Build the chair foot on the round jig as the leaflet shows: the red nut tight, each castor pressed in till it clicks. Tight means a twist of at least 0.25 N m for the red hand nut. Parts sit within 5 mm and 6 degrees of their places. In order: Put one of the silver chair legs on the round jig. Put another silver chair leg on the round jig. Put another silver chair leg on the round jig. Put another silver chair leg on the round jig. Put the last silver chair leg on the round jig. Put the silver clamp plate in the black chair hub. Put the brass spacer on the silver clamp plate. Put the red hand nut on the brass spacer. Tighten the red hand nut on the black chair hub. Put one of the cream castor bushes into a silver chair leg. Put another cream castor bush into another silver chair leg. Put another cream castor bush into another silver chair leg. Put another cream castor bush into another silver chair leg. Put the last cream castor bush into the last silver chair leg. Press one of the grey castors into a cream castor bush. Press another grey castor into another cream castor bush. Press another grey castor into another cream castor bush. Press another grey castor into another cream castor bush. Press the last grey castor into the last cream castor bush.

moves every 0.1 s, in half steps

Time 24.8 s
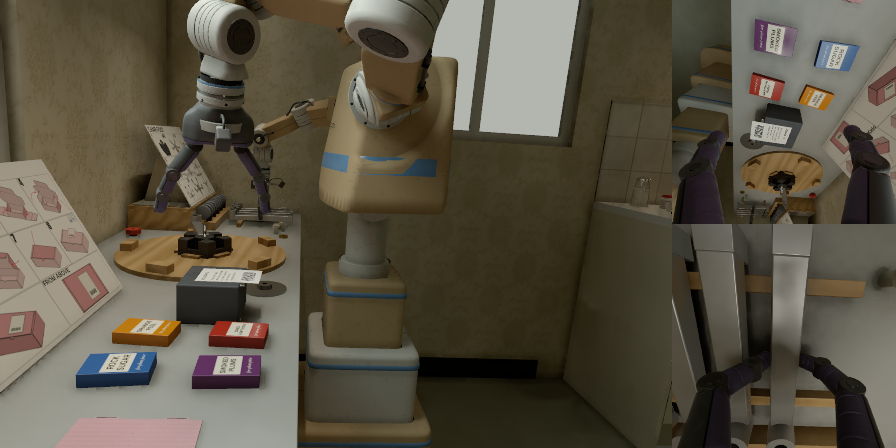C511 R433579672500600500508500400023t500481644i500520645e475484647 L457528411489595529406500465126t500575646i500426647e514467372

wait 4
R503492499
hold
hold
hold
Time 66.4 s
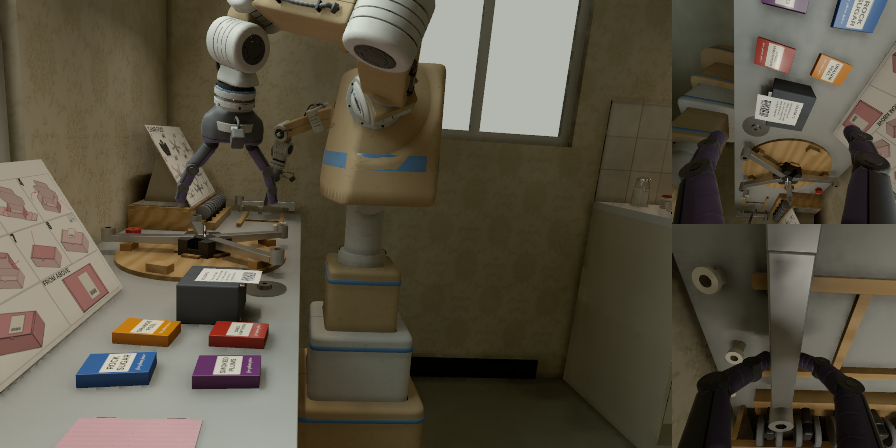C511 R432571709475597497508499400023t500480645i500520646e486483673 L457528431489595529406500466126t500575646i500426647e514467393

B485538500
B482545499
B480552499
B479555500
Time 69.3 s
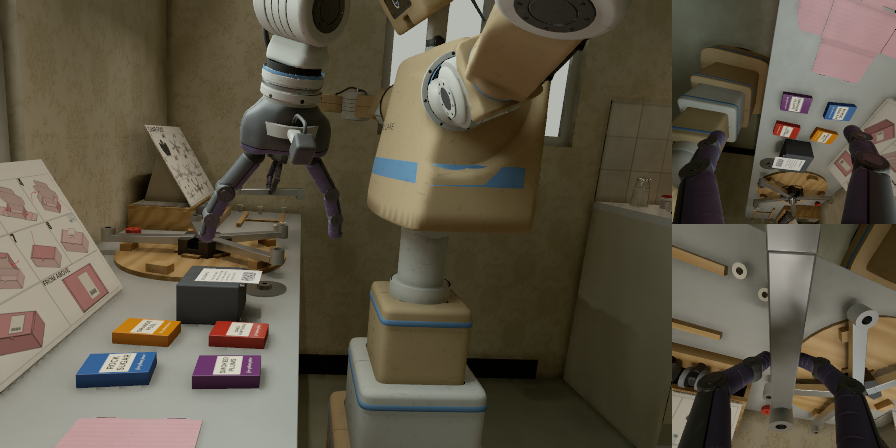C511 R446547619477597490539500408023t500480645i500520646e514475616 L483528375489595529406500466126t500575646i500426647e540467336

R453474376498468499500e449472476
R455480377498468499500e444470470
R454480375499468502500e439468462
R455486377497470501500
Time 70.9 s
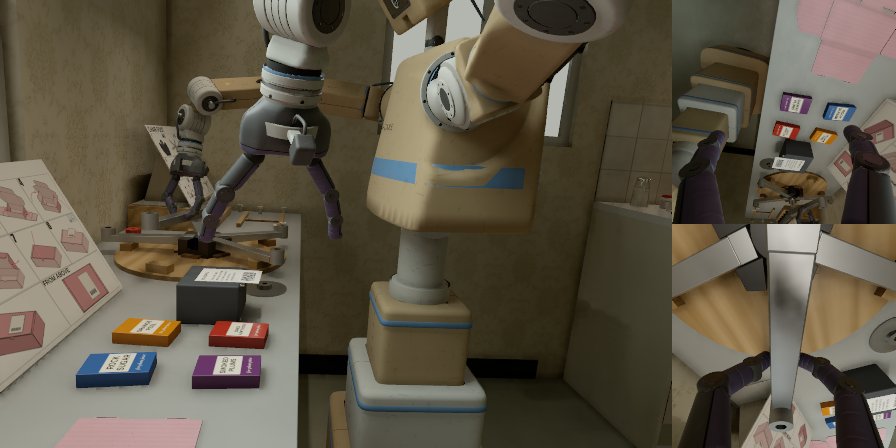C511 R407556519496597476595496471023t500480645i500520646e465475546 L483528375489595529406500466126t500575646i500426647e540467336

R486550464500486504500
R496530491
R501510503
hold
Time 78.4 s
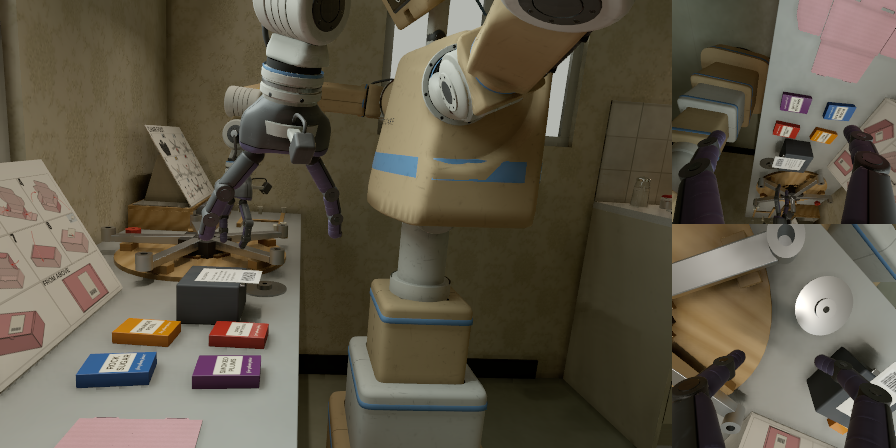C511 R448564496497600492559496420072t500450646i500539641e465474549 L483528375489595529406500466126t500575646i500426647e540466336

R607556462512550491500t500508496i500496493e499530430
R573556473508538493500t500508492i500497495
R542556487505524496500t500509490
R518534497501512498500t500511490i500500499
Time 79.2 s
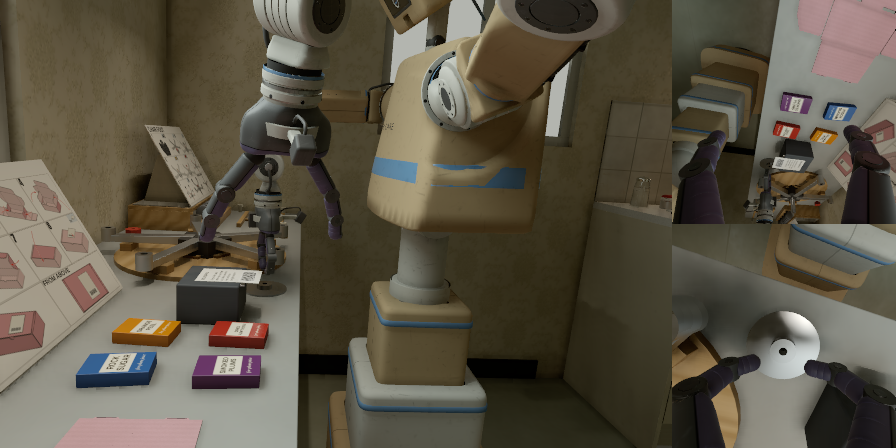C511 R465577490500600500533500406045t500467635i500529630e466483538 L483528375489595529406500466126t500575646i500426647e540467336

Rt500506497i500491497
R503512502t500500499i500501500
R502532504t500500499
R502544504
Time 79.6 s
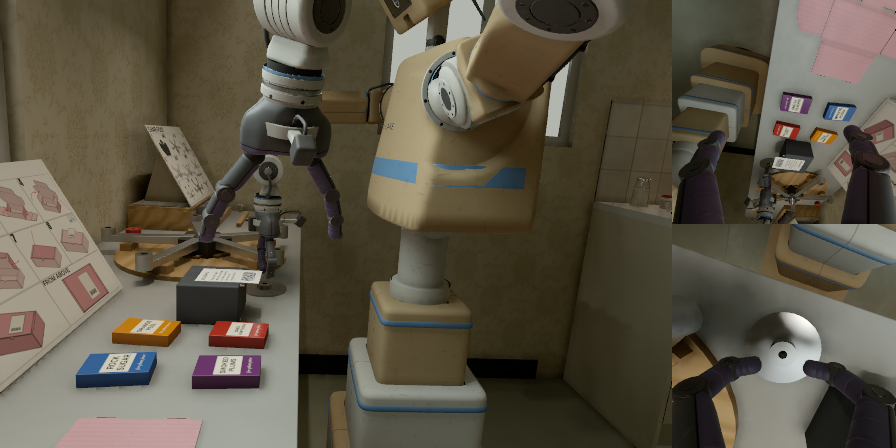C511 R465581490501600500533500406042t500469631i500528630e466486537 L483528375489595529406500466126t500575646i500426647e540467336

R502542501
R502528501
R502510501
hold
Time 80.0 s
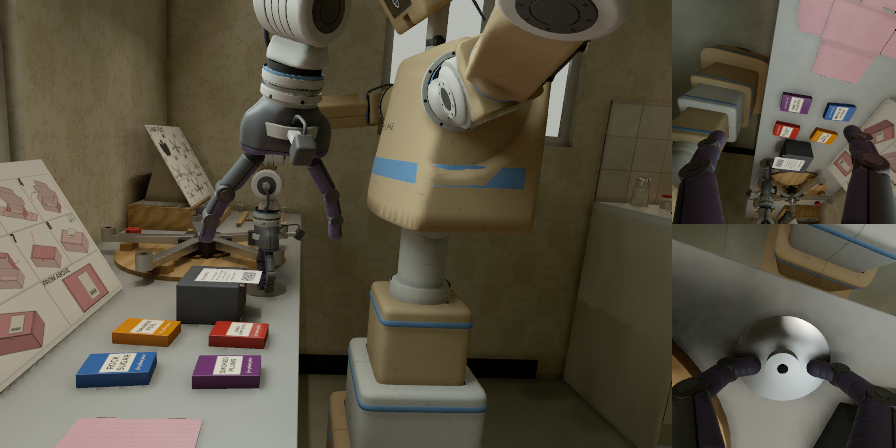C511 R465587490501600500533500406044t500469630i500530630e467490536 L483528375489595529406500466126t500575646i500426647e540467336

R502500504t500502500i500499500
Rt500513500i500488500
hold
Rt500502500i500498500
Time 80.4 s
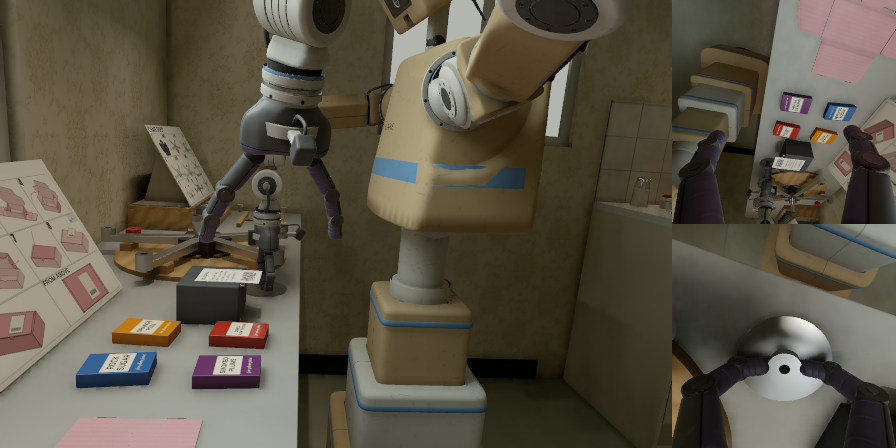C511 R465587490500600500533500406028t500478630i500523631e466490537 L483528375489595529406500466126t500575646i500426647e540467336

R503500499500500500500t500504497i500491495
Rt500512492i500480487
Rt500518490i500474483
hold
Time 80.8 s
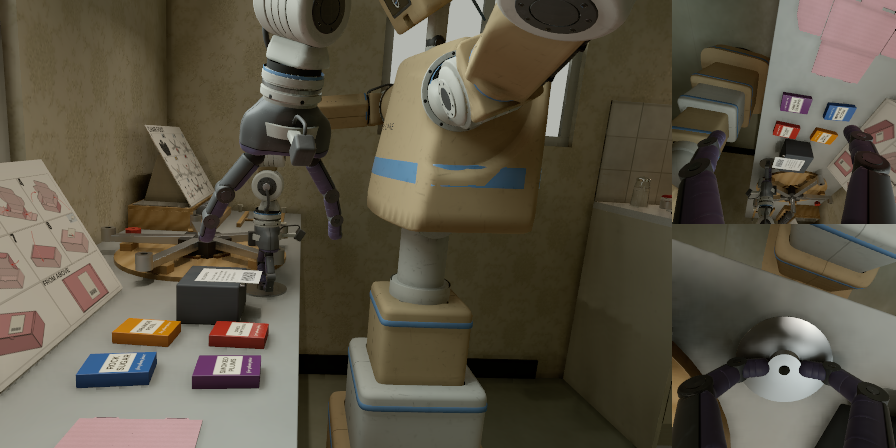C511 R465587490500600500533500406027t500479629i500522629e467490536 L483528375489595529406500466126t500575646i500426647e540467336

Rt500520490i500471483
hold
Rt500520489i500471482
hold
R500478504
R498446508500502500500
R485416522500504500500
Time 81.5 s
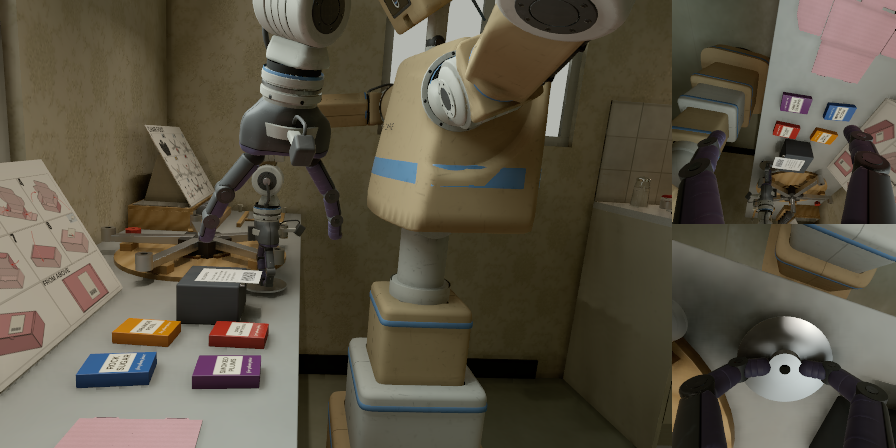C511 R464583491500600500533500405026t500479630i500522630e466487538 L483528375489595529406500466126t500575646i500426647e540467336

R469402542500508500500e496418544
R450408563500510500500e499410557
R436424579500510500500t500518489i500472482e505432563
R428440590500510500500e509454565
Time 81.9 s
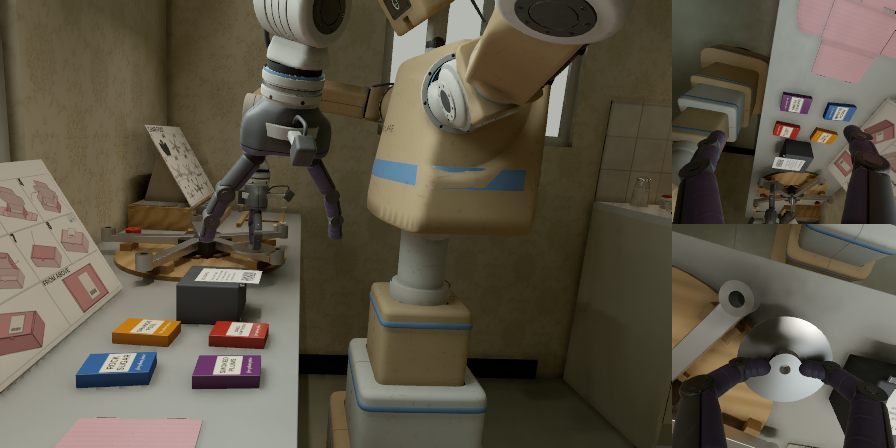C511 R455565502500600500527500404026t500479630i500522630e466472550 L483528375489595529406500466126t500575646i500426647e540467336

R425452595500512500500
R424466597500512500500
R420472599500512500500
R421482602502512501500t500517489i500473483
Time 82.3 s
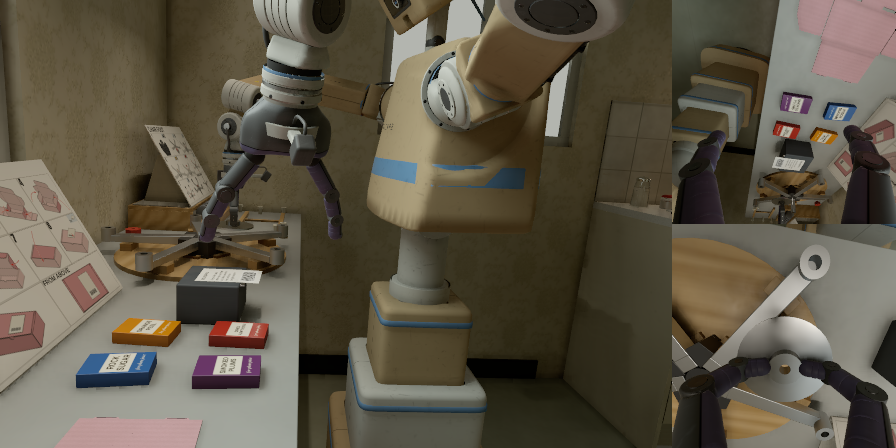C511 R438558522501600499518499402026t500479630i500522630e468467562 L483528375489595529406500466126t500575646i500426647e540467336

R420490599502510501500
R422498596502510501500
R425508595502512501500
R438518580501510503500
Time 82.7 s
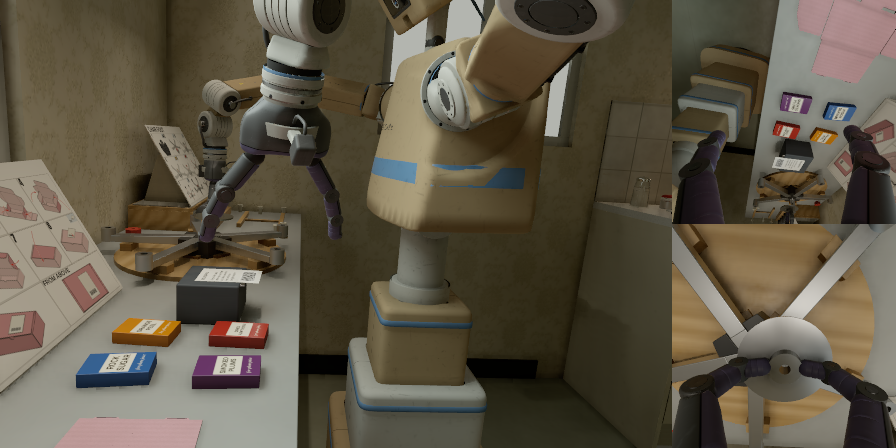C511 R421558542501600500510500401026t500479630i500522630e468469563 L483528375489595529406500466126t500575646i500426647e540467336

R456526556501506503500
R477522533
R491510511
R501500503
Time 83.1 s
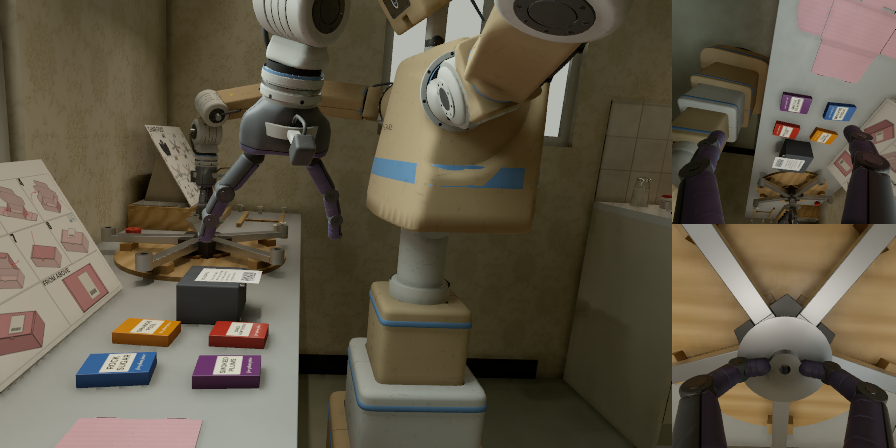C511 R414563550501600500508500400026t500479630i500522630e466475559 L483528375489595529406500466126t500575646i500426647e540467336

hold
hold
R504496500
hold
R505502503499502497500
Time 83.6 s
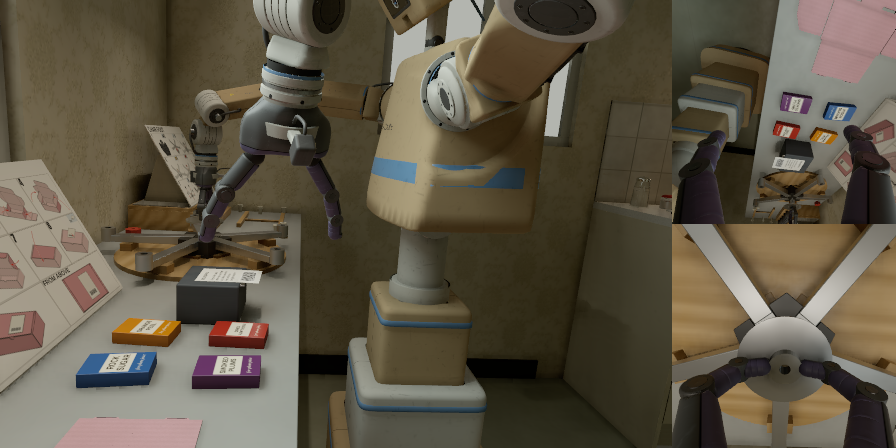C511 R414563550500600500508500400026t500479630i500522630e466475559 L483528375489595529406500466126t500575646i500426647e540467336

R505506503
R504512500499500497500
R504512500
R503506502
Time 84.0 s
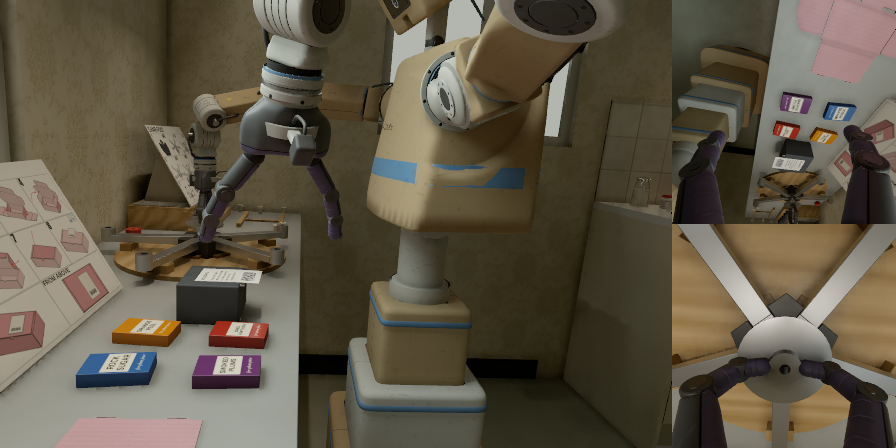C511 R414565550502600500507499400026t500479630i500522630e466477556 L483528375489595529406500466126t500575646i500426647e540467336

hold
hold
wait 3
R503498502
hold
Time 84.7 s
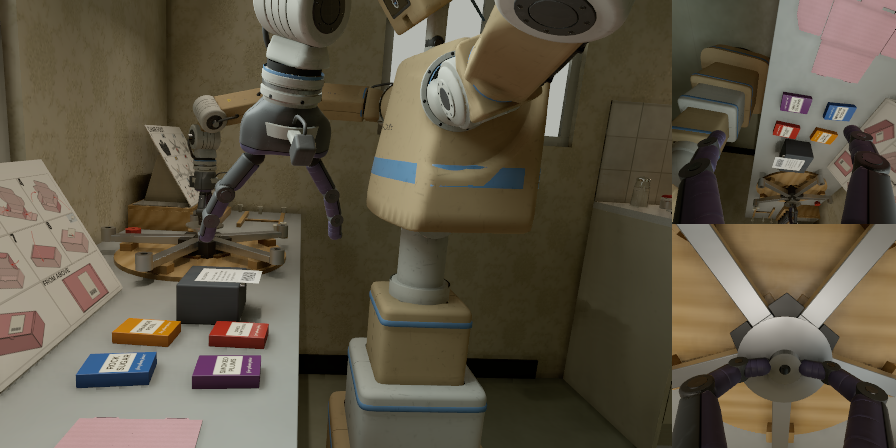C511 R414566550502600500507499400026t500479630i500522630e466478556 L483528375489595529406500466126t500575646i500426647e540467336

hold
R506498501
R506508501
R505522503
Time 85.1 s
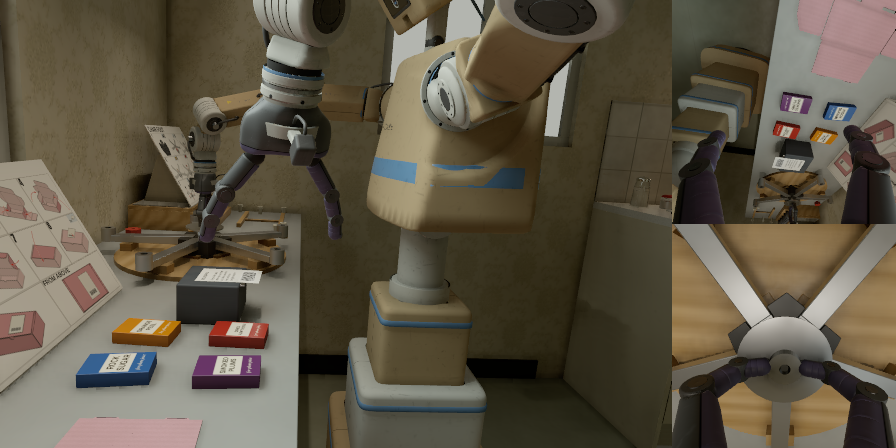C511 R414568550502600500507499400026t500479630i500522630e466479556 L483528375489595529406500466126t500575646i500426647e540467336

R503528502
R503528502t500513493i500479489
R504514500t500505498i500492497
R506502501t500499500i500501500
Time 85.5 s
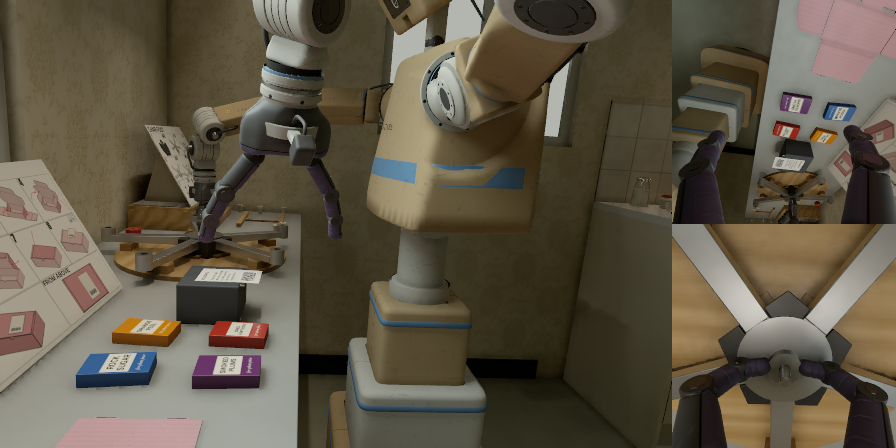C511 R414573550502600500507500400027t500479630i500522630e465483554 L483528375489595529406500466126t500575646i500426647e540467336

Rt500497500i500503500
Rt500495500i500505500
Rt500491500i500508500
Rt500493500i500505500
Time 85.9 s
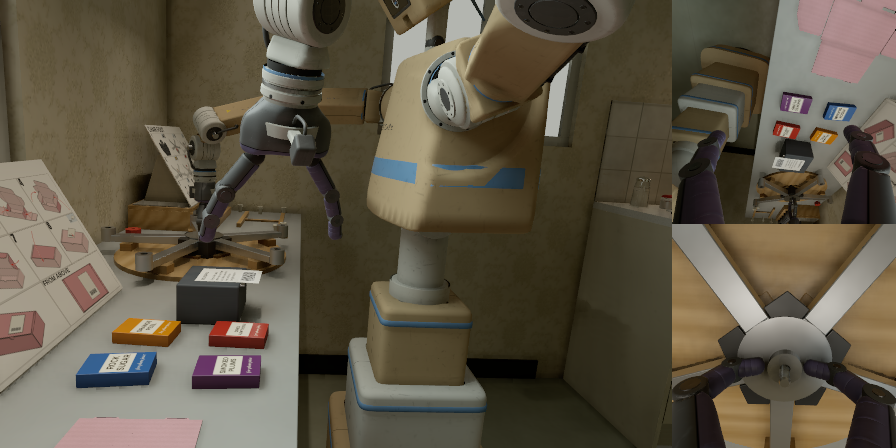C511 R414573550502600500507499400041t500471630i500528631e466483555 L483528375489595529406500466126t500575646i500426647e540467336

Rt500497500
hold
hold
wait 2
R503466502i500499500
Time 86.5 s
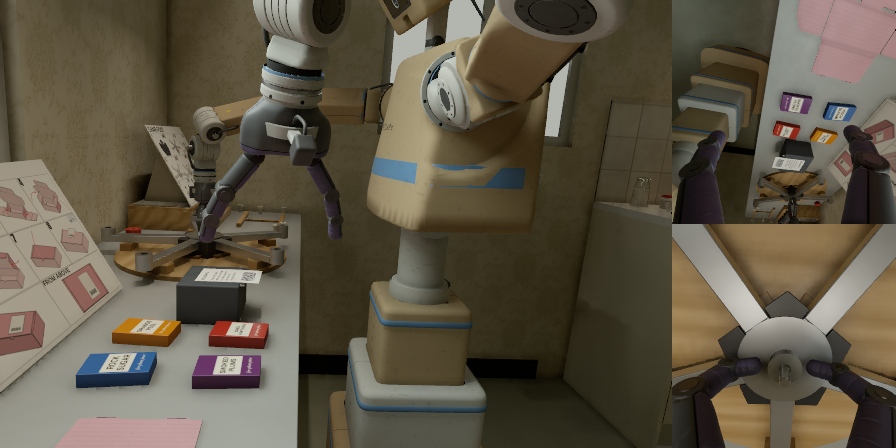C511 R414572550502600500507500400043t500470630i500530631e466483555 L483528375489595529406500466126t500575646i500426647e540467336

R508434509
R528422539500504500500
R550432570500508500500
R563454591498510499500
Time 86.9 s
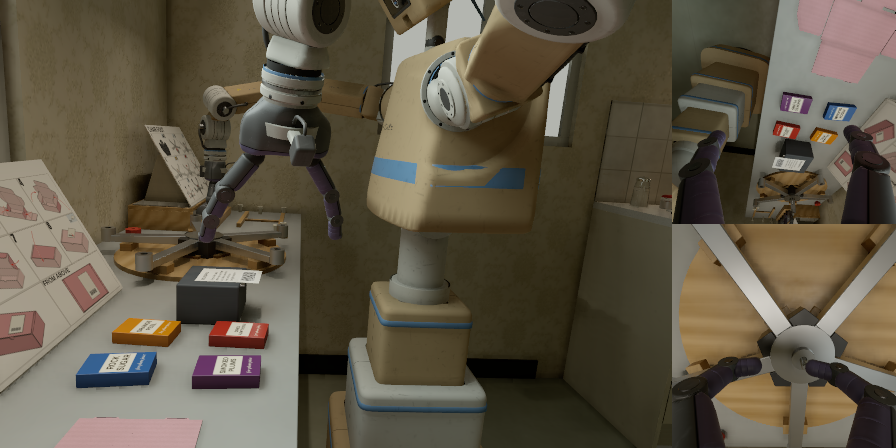C511 R420558560501600500504500400042t500470630i500529631e469472568 L483528375489595529406500466126t500575646i500426647e540467336

R568472602498510499500
R571486605500510500500e555480596
R571492605501510498500
R573500606501510498500
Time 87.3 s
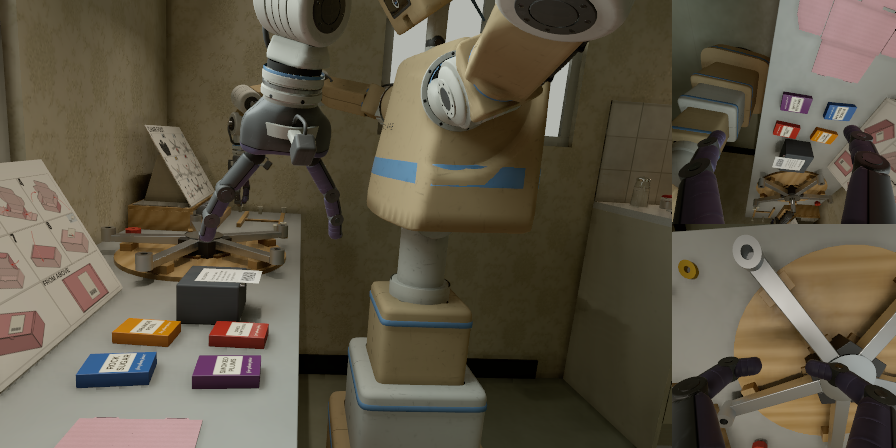C511 R434555582501600500496500400042t500470630i500529631e482467591 L483528375489595529406500466126t500575646i500426647e540467336

R570508607500510500500
R570514607500510500500
R567520603500510500500
R567532601500510500500
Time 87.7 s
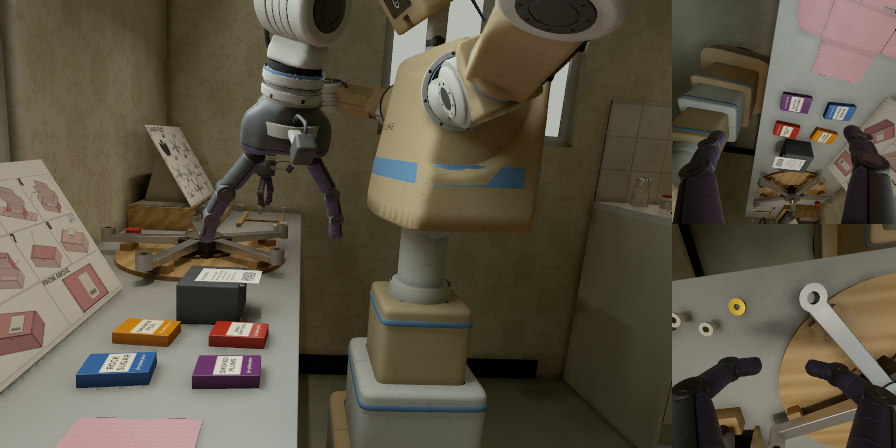C511 R448559604500600499489499401042t500470630i500529631e497470606 L483528375489595529406500466126t500575646i500426647e540467336

R564544597500510500500
R558556584502510501500
R549568572503508499500e528542519 Le497494501
R532566548503506499500e508542507
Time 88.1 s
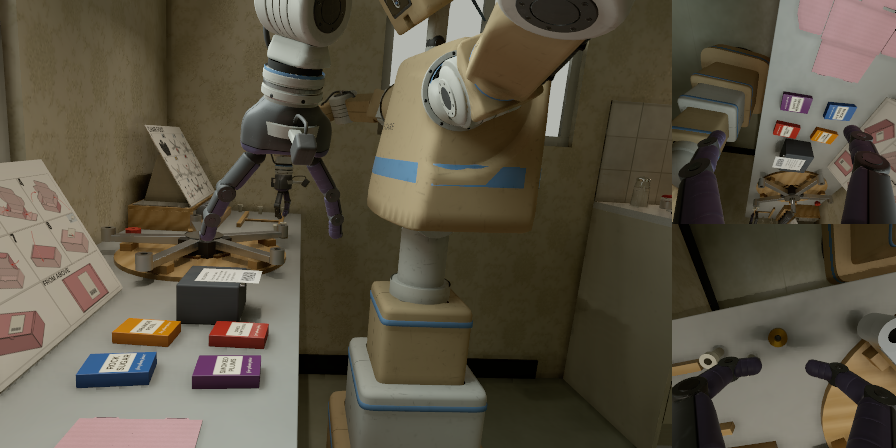C511 R460573621501600499483500402042t500470630i500529631e506477613 L483528375489595529406500466126t500575646i500426647e540467336

R518558524502504501500e499532502
R508532507e500520500
R504508500
R503498499
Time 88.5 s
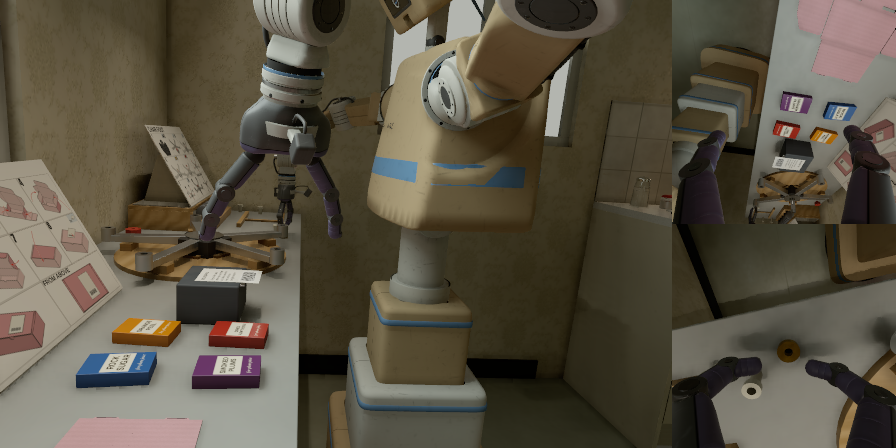C511 R461579623500600500481500402042t500470630i500529631e507482613 L483528375489595529406500466126t500575646i500426647e540466336

hold
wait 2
R499496497
R498496496
hold
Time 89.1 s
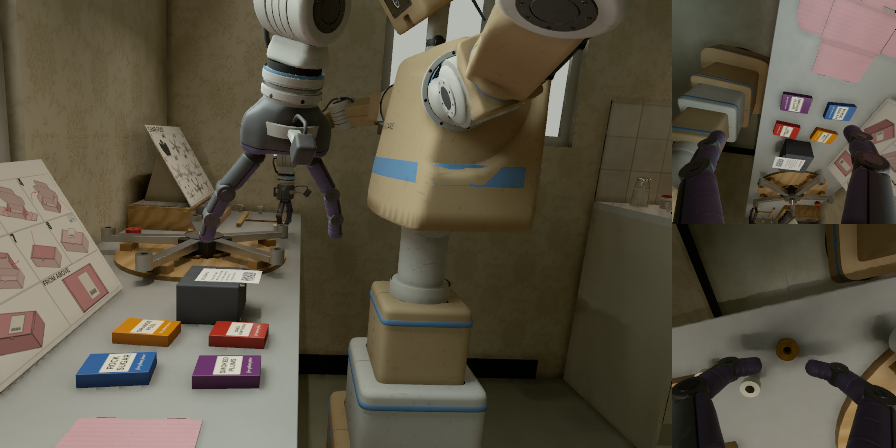C511 R460579623500600500482500402042t500470630i500529631e506482613 L483528375489595529406500466126t500575646i500426647e540466336

hold
hold
R503518495
R502540492
R501546494
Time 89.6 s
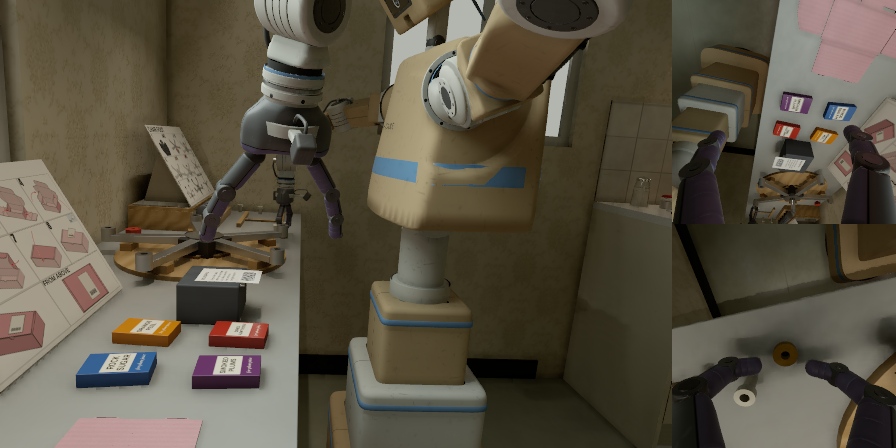C511 R460583622501600500481500402042t500470630i500529631e505484612 L483528375489595529406500466126t500575646i500426647e540466336

R502536497
R503520499
hold
hold
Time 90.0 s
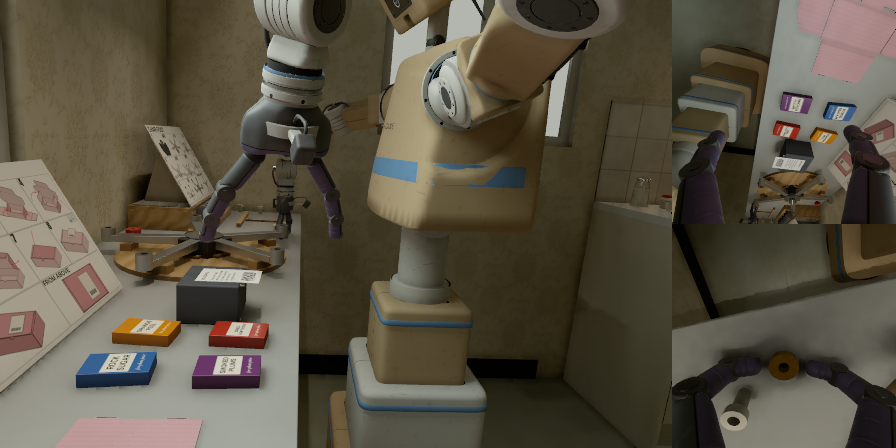C511 R460588622500600500481500402042t500470630i500528630e503486611 L483528375489595529406500466126t500575646i500426647e540466336

Rt500507501i500495501
Rt500513501i500489501
R503502499t500512500i500489501
Rt500501499i500495499
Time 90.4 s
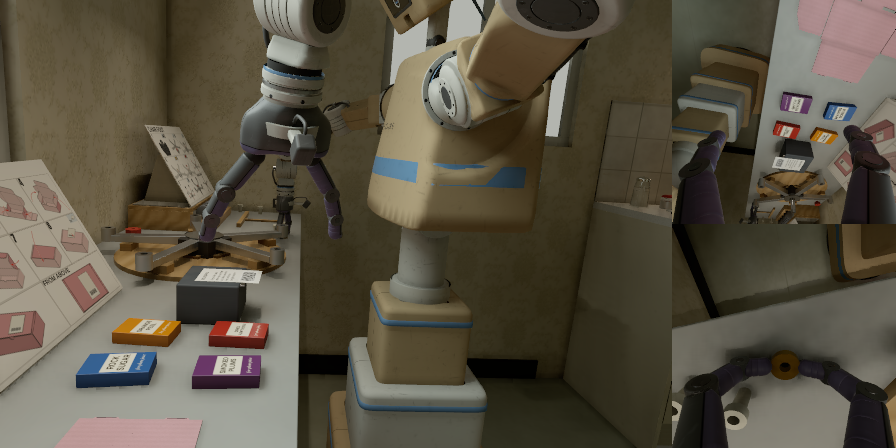C511 R460588622500600500481500402025t500480630i500521630e503486611 L483528375489595529406500466126t500575646i500426647e540466336

R503502499t500506495i500485492
Rt500514491i500475484
Rt500516491i500474483
Rt500519490i500472482
Ri500471482
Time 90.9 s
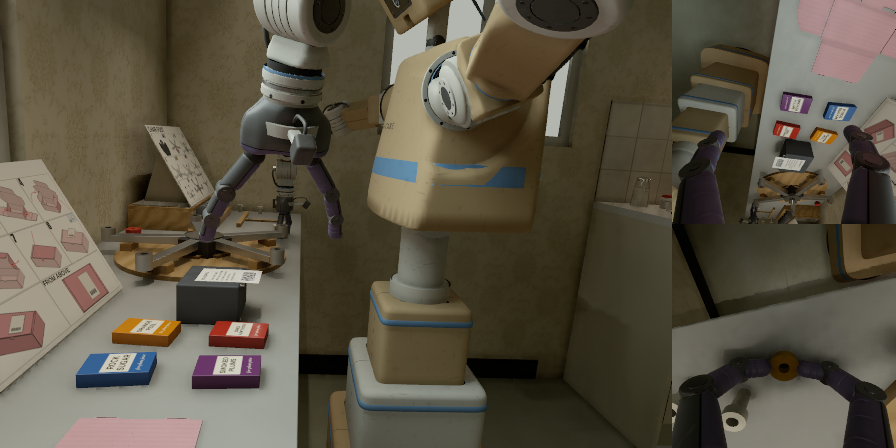C511 R460588622500600500481500402024t500480629i500520629e503486611 L483528375489595529406500466126t500575646i500426647e540466336

hold
hold
R501470498
R498438492
R485414473500496500500
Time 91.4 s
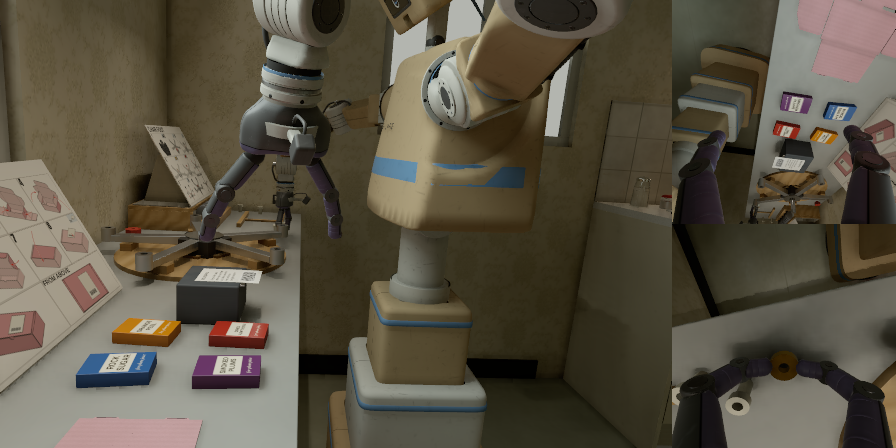C511 R460583621500600500481500402022t500481629i500519630e505484612 L483528375489595529406500466126t500575646i500426647e540466336

R472406452500494500500
R457416429500492500500t500517490i500474483
R446430414499490497500t500516490i500475484e447464472
R440446408499490497500
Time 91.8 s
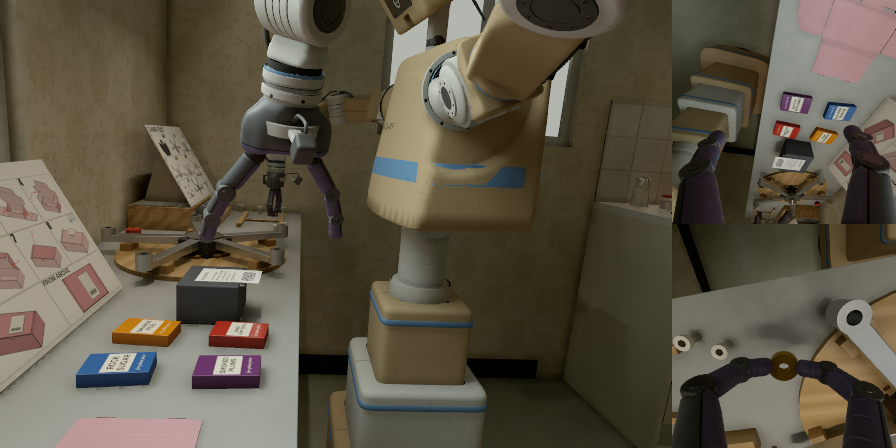C511 R451566608500600500487500401022t500480629i500519630e501477610 L483528375489595529406500466126t500575646i500426647e540466336

R438456402500490500500i500476485
R439466398500490500500t500515491e430472441
R438474400500490500500e427474430
R435480400500490500500
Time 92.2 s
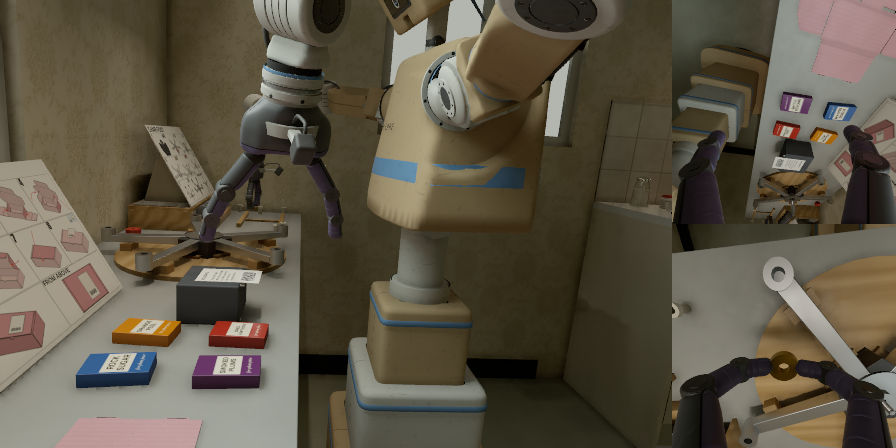C511 R438559587500600501494501400022t500480629i500519630e487471598 L483528375489595529406500466126t500575646i500426647e540467336

R438488400498490499500i500477486
R437494397498490499500
R437500397499490502500
R440506403499490502500
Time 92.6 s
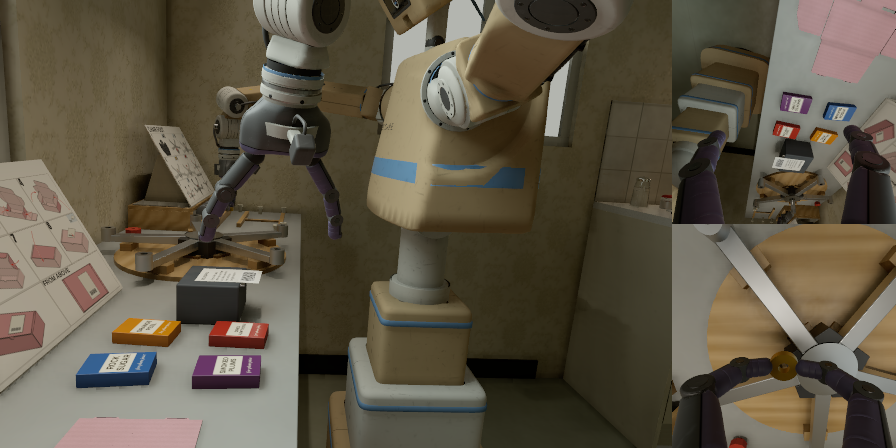C511 R424558566501600500501500400022t500480629i500519630e473472579 L483528375489595529406500466126t500575646i500426647e540467336

R444514413499490502500
R458522432
R474526457501496503500
R489516480
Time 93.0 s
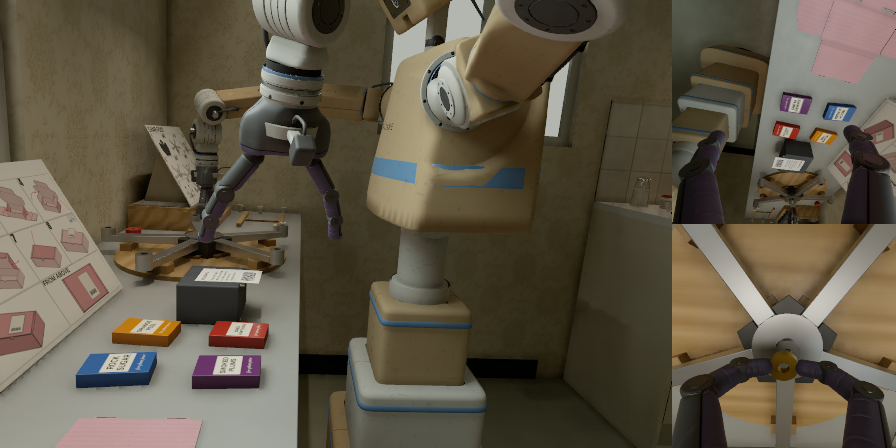C511 R414563551501600500506500400022t500480629i500519630e466478558 L483528375489595529406500466126t500575646i500426647e540467336

hold
R502498504
hold
hold
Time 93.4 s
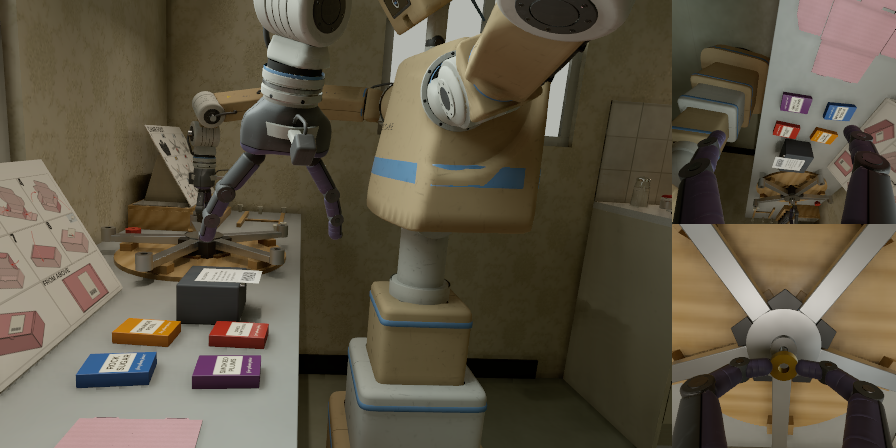C511 R413564550500600500507500400022t500480629i500519630e466478556 L483528375489595529406500466126t500575646i500426647e540467336

hold
hold
R507498504
R509498505
hold
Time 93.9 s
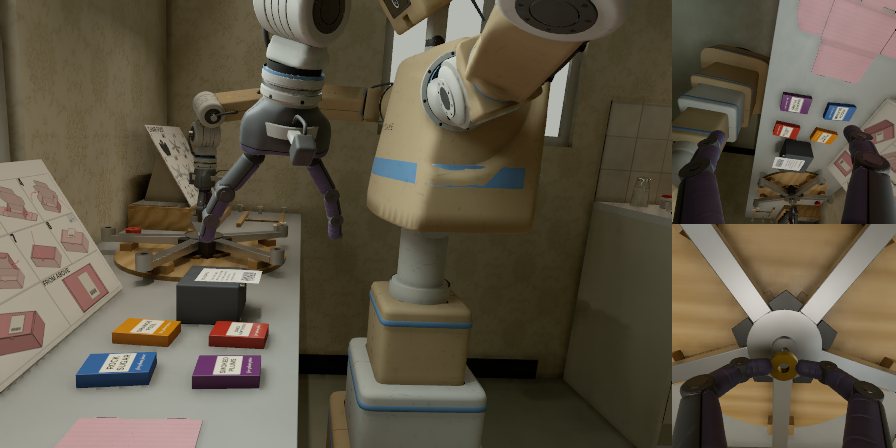C511 R414564550500600500507500400022t500480629i500519630e466478557 L483528375489595529406500466126t500575646i500426647e540467336

hold
hold
R506502501
R506508501
R505512503
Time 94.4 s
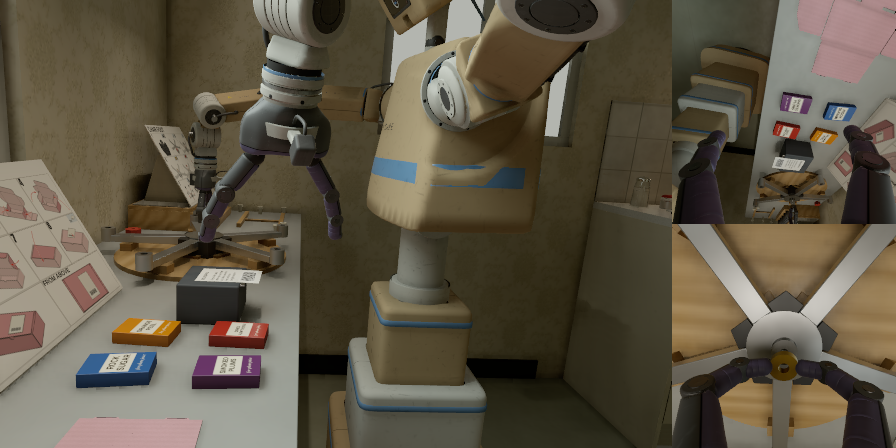C511 R414565550500600500507500400022t500480629i500519630e466479557 L483528375489595529406500466126t500575646i500426647e540467336

R505512503
hold
hold
hold
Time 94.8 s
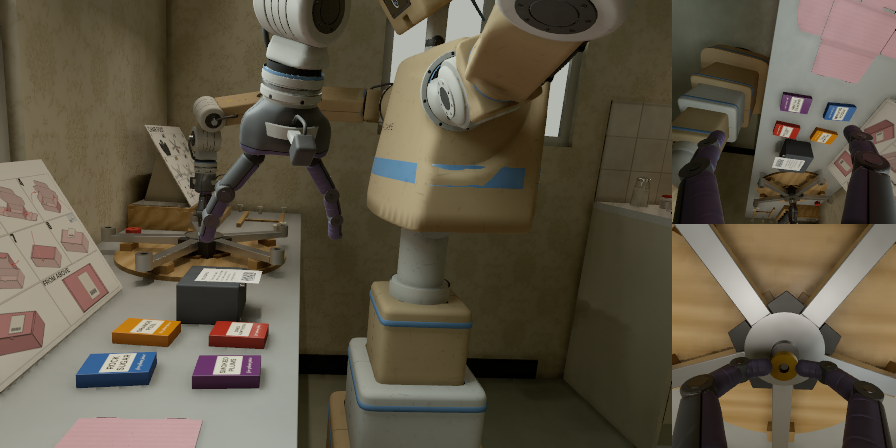C511 R414567550500600500507500400022t500480629i500519630e466480557 L483528375489595529406500466126t500575646i500426647e540467336

R503512502
R503524502t500511494i500482491
R505518503t500504498i500493497
R505504503t500499500i500501500
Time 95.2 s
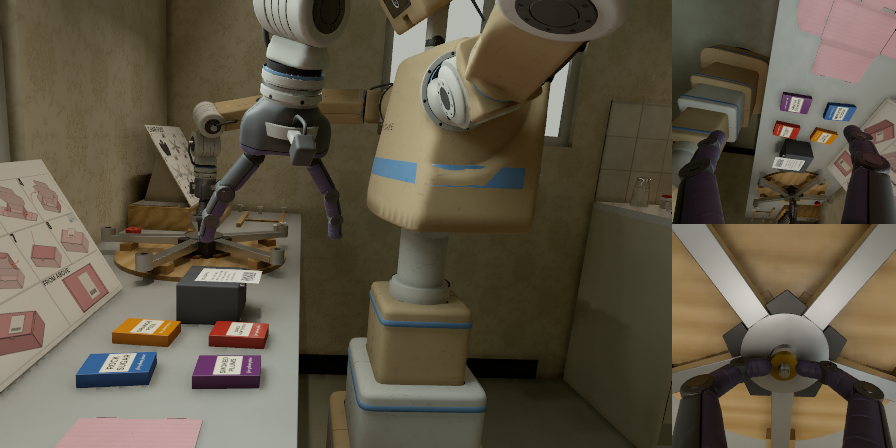C511 R414570550500600500507500400022t500480630i500519630e466483556 L483528375489595529406500466126t500575646i500426647e540467336

Rt500497500i500503500
Rt500495500i500505500
Rt500493500i500507500
hold
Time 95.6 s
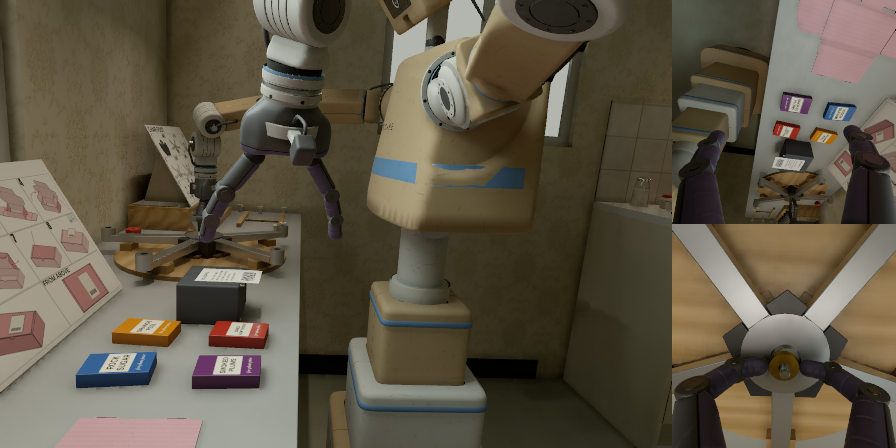C511 R414570550500600500507500400033t500475630i500524630e466483556 L483528375489595529406500466126t500575646i500426647e540467336

Rt500497500i500503500
hold
hold
Rt500501500
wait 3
R504474500
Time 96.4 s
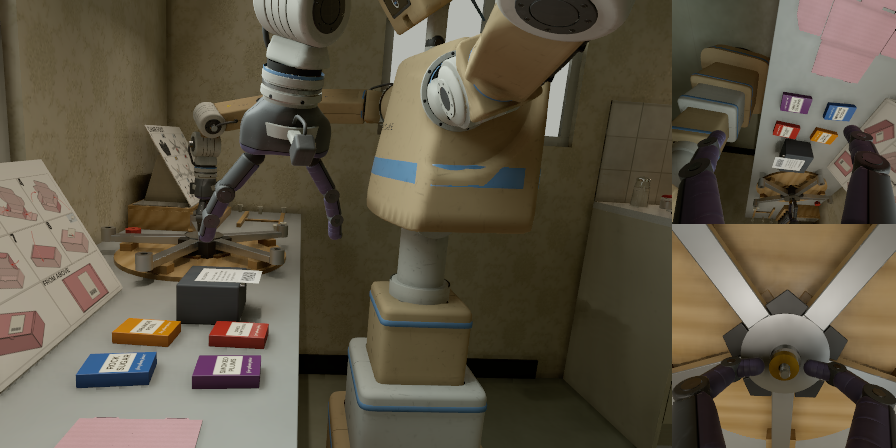C511 R414570550500600500507500400038t500473630i500527630e466483556 L483528375489595529406500466126t500575646i500426647e540467336

R504450500
R506428501
R506420501
R505418503e503448495
